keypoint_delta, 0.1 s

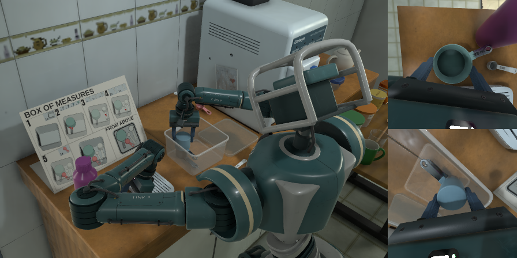R 13 868 1113, -1 100 0, -100 -1 -8, 59. L -156 906 802, -36 90 -23, -52 0 85, 84. Base. Camera 956, 4 59 80, 100 -6 0

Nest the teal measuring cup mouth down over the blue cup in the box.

R500511500493500499507500500 L509485501505500496499500506 B500500500
